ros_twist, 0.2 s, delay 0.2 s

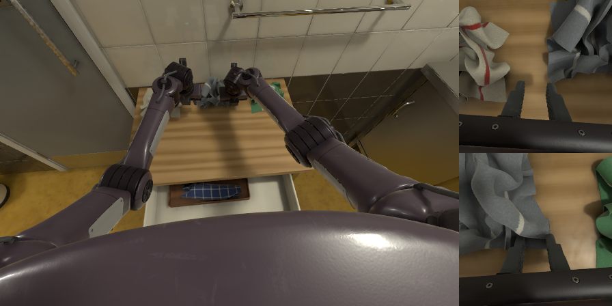R 721 -84 141, 38 0 -92, 0 -100 0, 29. L 698 93 189, 37 0 -93, -13 -99 -5, 30. Base. Camera 121 -7 786, 47 -5 -88, -11 -99 0

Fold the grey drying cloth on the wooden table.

right_twist: {linear: {x: -0.026, y: -0.024, z: -0.005}, angular: {x: 0.00, y: 0.00, z: 0.00}}
right_gripper: {position: 0.029}
left_twist: {linear: {x: 0.000, y: 0.000, z: 0.000}, angular: {x: 0.00, y: 0.00, z: 0.00}}
left_gripper: {position: 0.030}
cmd_vel: {linear: {x: 0.000, y: 0.000}, angular: {z: 0.00}}
